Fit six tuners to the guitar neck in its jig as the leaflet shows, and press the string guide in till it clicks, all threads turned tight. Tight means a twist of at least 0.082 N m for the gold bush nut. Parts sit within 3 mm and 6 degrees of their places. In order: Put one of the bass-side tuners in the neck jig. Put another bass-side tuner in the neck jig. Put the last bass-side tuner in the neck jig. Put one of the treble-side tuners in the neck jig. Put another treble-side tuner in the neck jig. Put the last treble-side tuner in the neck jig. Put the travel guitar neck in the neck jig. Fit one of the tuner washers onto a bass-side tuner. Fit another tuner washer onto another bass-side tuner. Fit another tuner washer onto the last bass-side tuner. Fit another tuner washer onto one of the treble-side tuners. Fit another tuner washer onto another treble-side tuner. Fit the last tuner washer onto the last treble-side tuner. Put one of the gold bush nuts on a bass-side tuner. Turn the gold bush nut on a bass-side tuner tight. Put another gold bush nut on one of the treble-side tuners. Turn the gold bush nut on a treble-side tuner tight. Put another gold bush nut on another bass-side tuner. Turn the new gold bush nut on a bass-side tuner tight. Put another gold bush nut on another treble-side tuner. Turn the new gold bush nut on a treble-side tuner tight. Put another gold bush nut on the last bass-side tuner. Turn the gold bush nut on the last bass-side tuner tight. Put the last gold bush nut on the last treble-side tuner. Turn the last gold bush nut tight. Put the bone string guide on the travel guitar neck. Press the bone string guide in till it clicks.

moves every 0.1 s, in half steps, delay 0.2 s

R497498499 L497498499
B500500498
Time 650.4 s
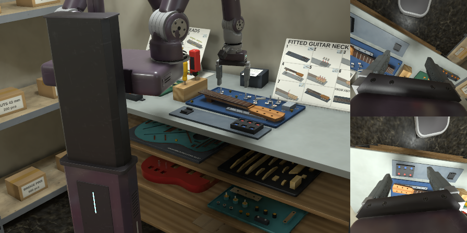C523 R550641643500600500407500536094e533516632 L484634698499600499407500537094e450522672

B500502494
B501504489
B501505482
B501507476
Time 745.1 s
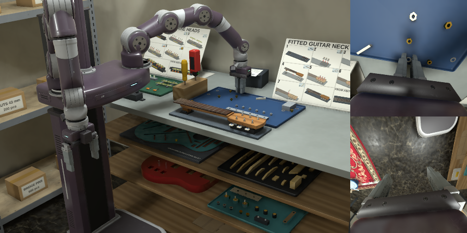C523 R417677565500600500563500578094e410552584 L572690759499600499423500564015e523589738

L496496489
L492496479
L491498473
L489498469
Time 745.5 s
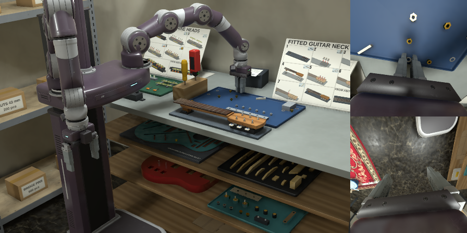C523 R417677565500600500563500578094e410552584 L571690758499600499423500564015e523587737

L491498468
L491498468
L489500469
L489498469
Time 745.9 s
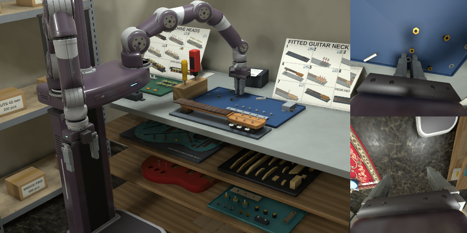C523 R417677565500600500563500578094e410552584 L570690751499600499423500564015e523584733

L491498468
L491498468
L491498468
L491498468
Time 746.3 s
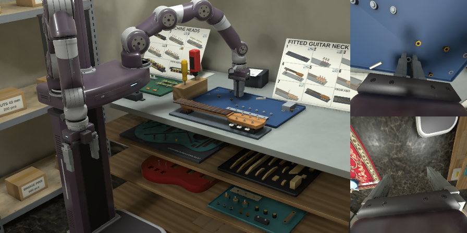C523 R417677565500600500563500578094e410552584 L568690745499600500423500564015e523582730

L489498469
L489498469
L489498469
L491498468
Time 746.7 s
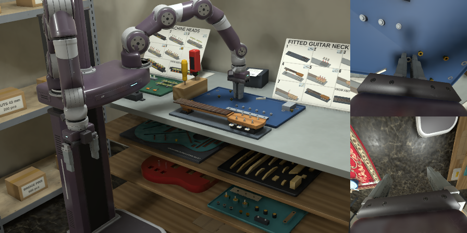C523 R417677565500600500563500578094e410552584 L566691738499600500423500564015e523579726

L491498468
L492498470
L491498468
L491498468
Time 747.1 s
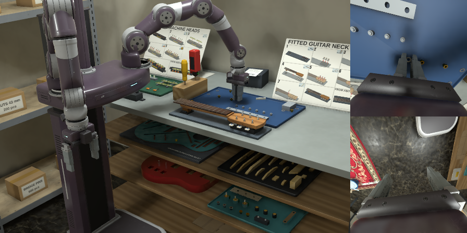C523 R417677565500600500563500578094e410552584 L564690731499600500423500564015e523578722

L491498468
L489498469
L491498473
L491498477
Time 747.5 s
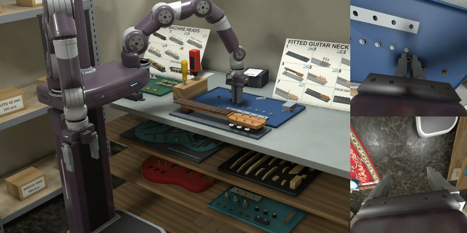C523 R417677565500600500563500578094e410552584 L563691724499600500423500564015e523576718

L495498487
hold
hold
hold
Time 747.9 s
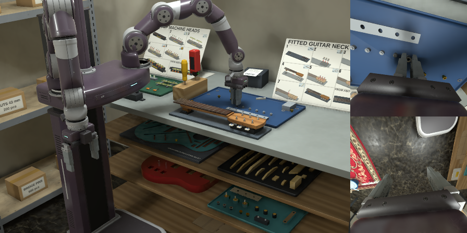C523 R417677565500600500563500578094e410552584 L561691720499600500423500564015e523575716

hold
L498500501
L498502501
L498504501
L498506501
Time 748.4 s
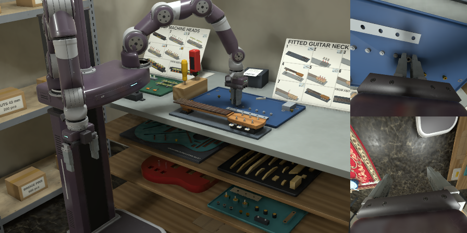C523 R417677565500600500563500578094e410552584 L561691720499600499423500564015e523576716

L498506501
L498504501
L497504499
hold
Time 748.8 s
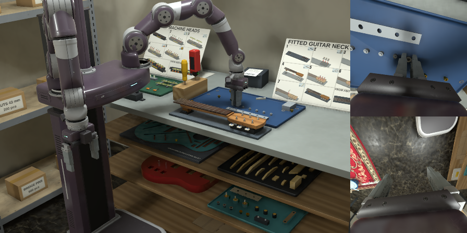C523 R417677565500600500563500578094e410552584 L562693720499600499423500564015e523577716

L497500499500500500495
hold
hold
hold
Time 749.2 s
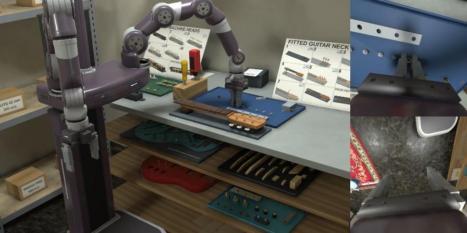C523 R417677565500600500563500578094e410552584 L561693720499600500423500564014e524577716

L497494499
L499472494499504498500
L499446482499512498500
L497426453500530500500
L495422426501546502500
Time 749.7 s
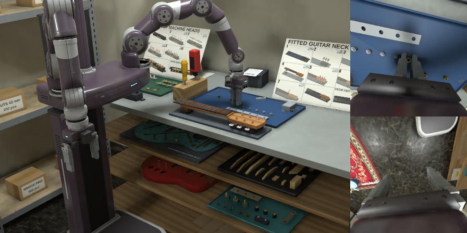C523 R417677565500600500563500578094e410552584 L562687718500600499426501567014e522573715

L497434404501558502500
L496452391498566501500
L495474382498574501500
L496488379498576501500
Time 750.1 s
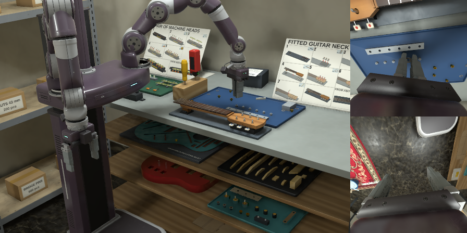C523 R417677565500600500563500578094e410552584 L561674699500600500459500591014e516563702

L497496385498572501500
L497500397498564501500
L497506425498546501500
L497512453499528498500
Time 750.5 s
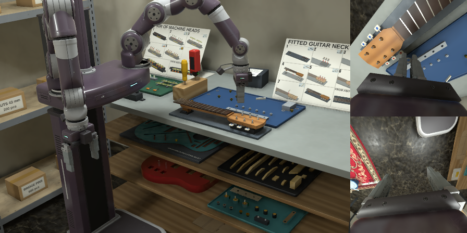C523 R417677565500600500563500578094e410552584 L560673675499600500511500599014e515564689

L497520476499516498500
L499524491
L499516498
hold
